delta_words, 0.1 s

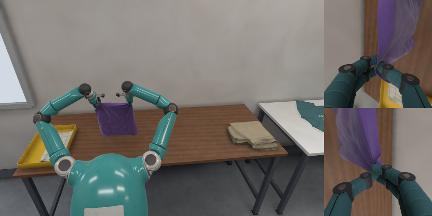R -224 733 1295, -6 79 62, -8 -62 78, 0, tips 0 -6 144, 12 -5 143, -12 4 148. L -447 732 1267, 4 77 63, 8 63 -77, 0, tips 0 4 146, 12 -3 148, -12 -4 146. Base. Camera 1877, 0 52 85, 100 0 0

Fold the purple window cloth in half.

Rt500523486i500490493m500477487 L right 0t500473483i500523487m500519490 B500500500
